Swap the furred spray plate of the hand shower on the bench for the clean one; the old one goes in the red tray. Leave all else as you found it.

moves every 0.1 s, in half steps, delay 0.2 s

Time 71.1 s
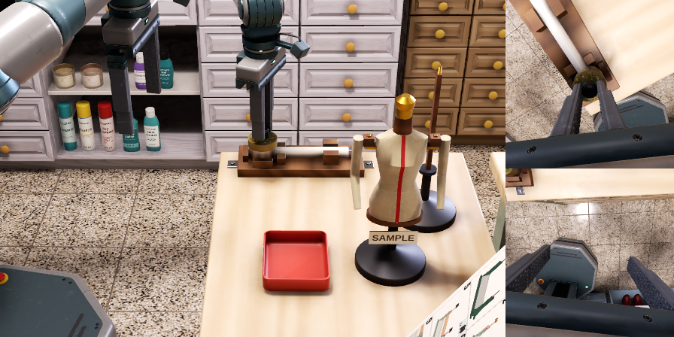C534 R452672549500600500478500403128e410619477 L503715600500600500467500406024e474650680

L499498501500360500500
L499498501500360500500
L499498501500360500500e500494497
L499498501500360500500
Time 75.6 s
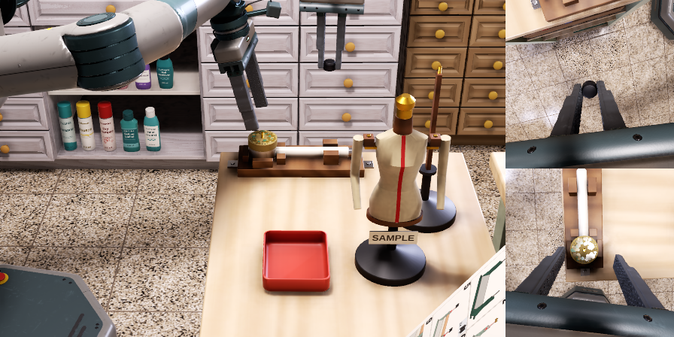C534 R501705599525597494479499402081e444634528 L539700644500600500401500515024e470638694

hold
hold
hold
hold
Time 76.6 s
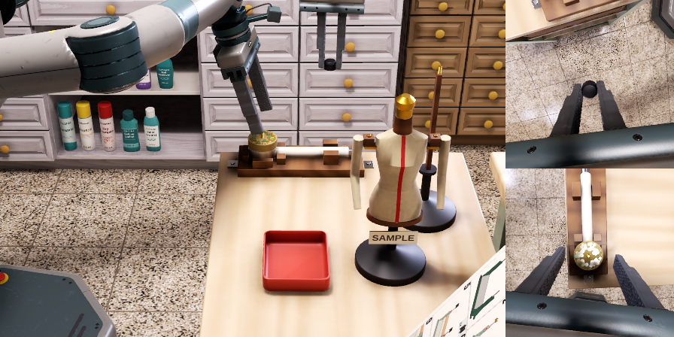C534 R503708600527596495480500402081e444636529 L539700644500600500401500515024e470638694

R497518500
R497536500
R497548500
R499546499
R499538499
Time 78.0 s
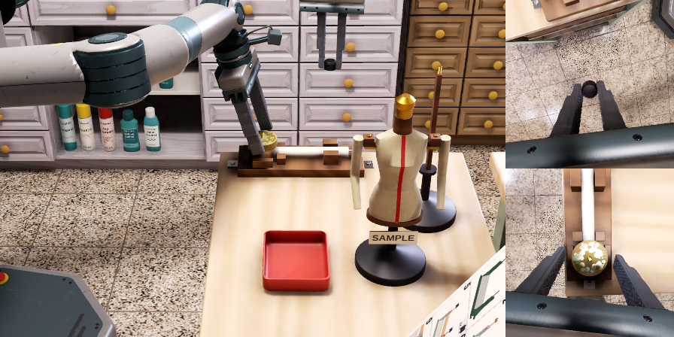C534 R503719600527596495480500402081e445642529 L539700644500600500401500515024e470638694

R497498500500500500460
R497498500500500500490
R497498500500500500490
R499488499500500500490
R499472499
R498452493
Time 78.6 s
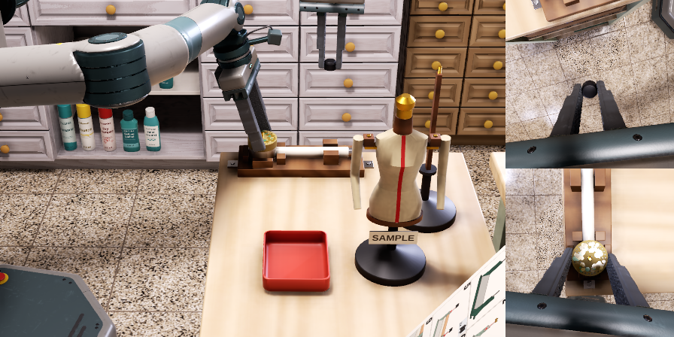C534 R503719600527596495480500402056e445642529 L539700644500600500401500515024e470638694

R499436483
R504436457
R509452420
R515478388
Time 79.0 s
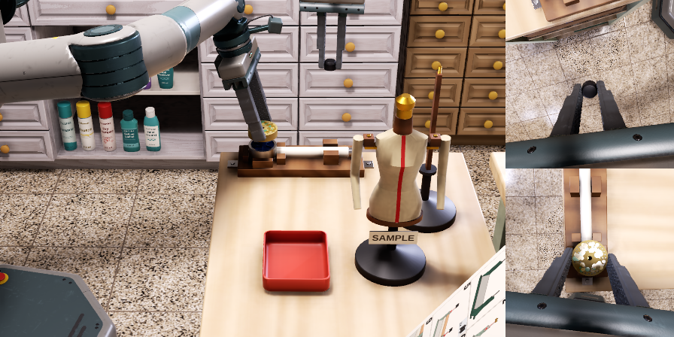C534 R503711598527596495480500402056e445639528 L539700644500600500401500515024e470638694

R517498371
R519510366e469512408
R519514366e469514416
R519516366499502499500e465514418
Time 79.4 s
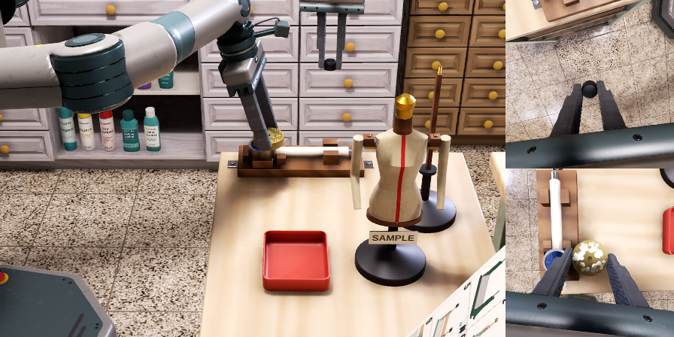C534 R506708580527596495481500402056e441636515 L539700643500600500401500515024e470638694

R519518366
R520518365
R520518365
R519518366
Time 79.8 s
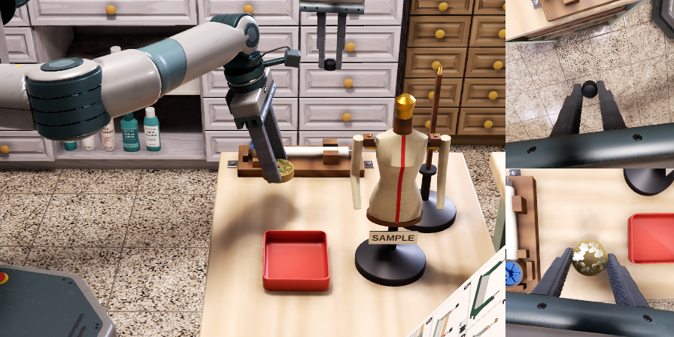C534 R510711557527596495480500402056e434638500 L539700644500600500401500515024e470638694

R517518368
R517516376
R515514393
R510510422
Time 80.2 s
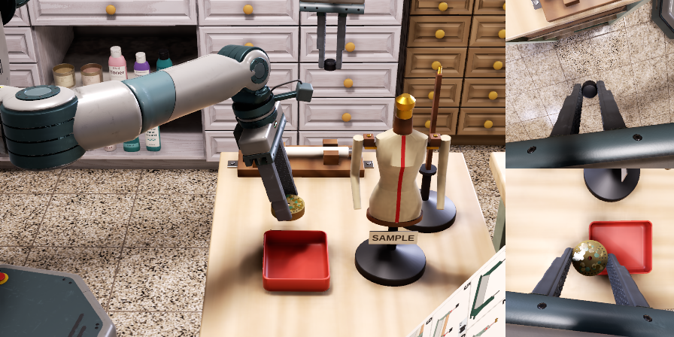C534 R513714534527596495480500402056e428642488 L539700644500600500401500515024e470638694

R504504457
hold
hold
hold
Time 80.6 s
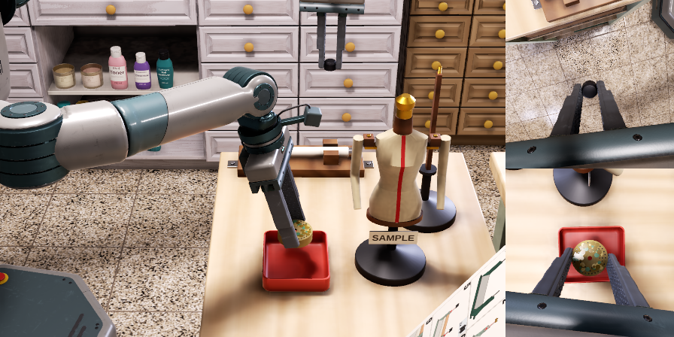C534 R515716522527596495480500402056e424645482 L539700643500600500401500515024e470638694

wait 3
R499498501
hold
R499498501
hold
hold
R500524500
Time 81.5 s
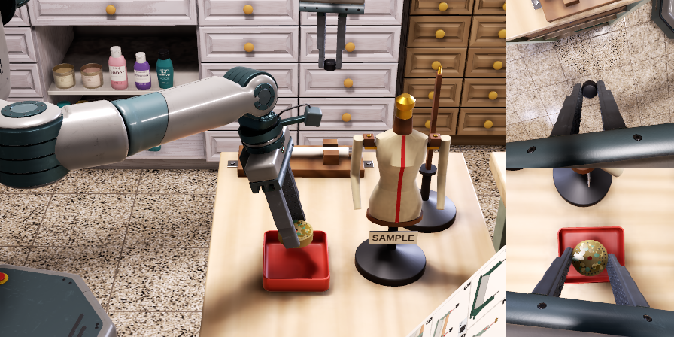C534 R516716522527596494480500402056e424645482 L539700643500600500401500515024e470638694

R501550499
R501566499
R500560500
R499546499
R497534500
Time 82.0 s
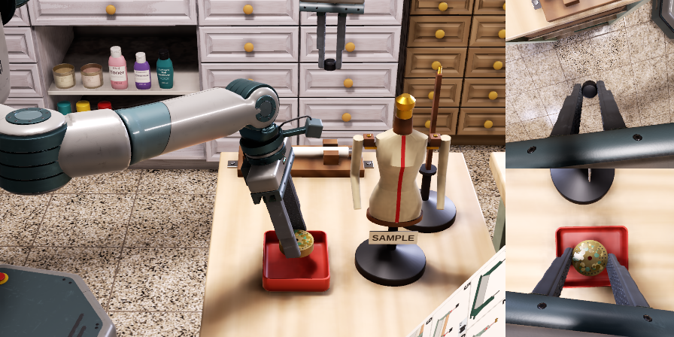C534 R516723522527596494480500402056e424649483 L539700644500600500401500515024e470638694

R497520500
hold
hold
hold
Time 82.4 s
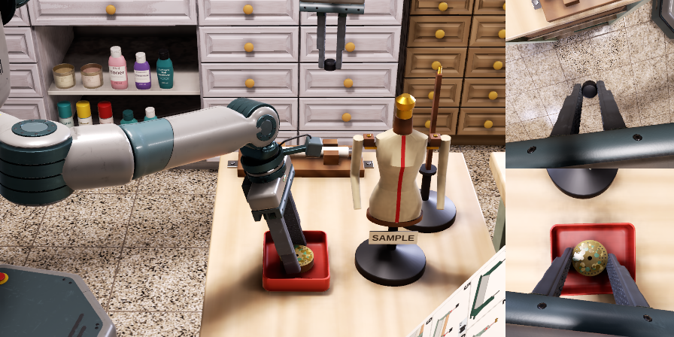C534 R516730522527596494480500402056e425653483 L539700643500600500401500515024e470638694

hold
R497500500500500500510
R497500500500500500509
R497494500
R499470499
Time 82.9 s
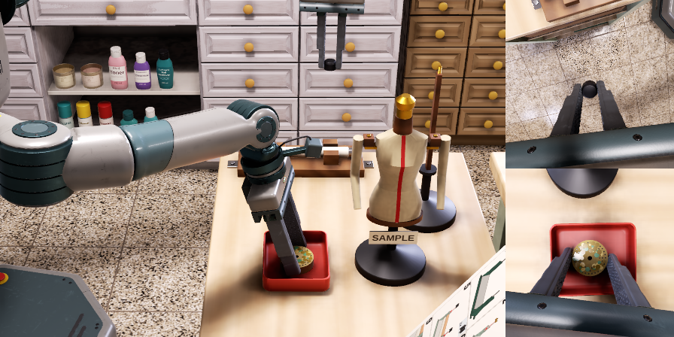C534 R516731522527596494480500402067e425653483 L539700644500600500401500515024e470638694

R499440499
R497410497e497452503
R494388495500502500500
R493376487498516496500
